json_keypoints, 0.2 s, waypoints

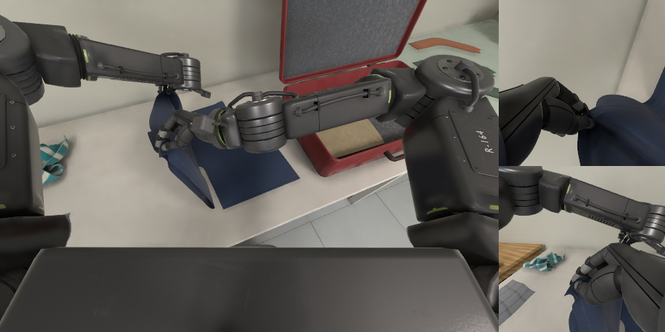R 320 165 1039, -35 74 -57, 87 48 8, 0, tips 12 40 101, 19 48 105, 5 49 106, -10 38 101, -23 42 92. L 633 276 931, 5 64 -77, -96 -19 -21, 0, tips 15 -34 105, 18 -47 107, 4 -45 106, -10 -39 103, -24 -40 92. Base. Head 0 60. Camera 121 1 1315, 50 0 -87, 0 -100 0
{"right": {"points": [362.2, 75.9, 1108.0, 311.1, 159.9, 1038.3, 328.6, 169.5, 1040.0], "thumb": [12.2, 40.4, 100.6], "index": [19.3, 48.4, 105.5], "middle": [5.4, 49.1, 106.4], "ring": [-10.1, 38.2, 100.6], "little": [-22.8, 42.2, 92.0]}, "left": {"points": [627.5, 199.1, 1023.4, 623.5, 273.7, 928.9, 642.7, 277.4, 933.1], "thumb": [14.6, -34.5, 105.2], "index": [18.4, -46.9, 106.5], "middle": [4.3, -44.7, 105.8], "ring": [-10.4, -38.7, 102.6], "little": [-23.6, -40.3, 91.9]}, "base": [0.0, 0.0, 0.000], "head": [0.002, 1.048]}

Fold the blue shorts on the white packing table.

{"right": {"points": [362.2, 75.8, 1107.9, 311.1, 159.7, 1038.3, 328.5, 169.3, 1039.9], "thumb": [18.1, 67.2, 82.4], "index": [16.6, 25.3, 93.5], "middle": [4.2, 34.5, 98.8], "ring": [-9.2, 36.0, 99.2], "little": [-22.7, 42.1, 92.0]}, "left": {"points": [627.5, 199.1, 1023.4, 623.5, 273.7, 929.0, 642.7, 277.4, 933.2], "thumb": [19.5, -76.2, 76.7], "index": [15.7, -20.9, 93.3], "middle": [4.2, -32.3, 99.0], "ring": [-10.4, -39.3, 102.5], "little": [-23.5, -40.3, 91.9]}, "base": [0.0, -0.1, 0.000], "head": [0.000, 1.048]}
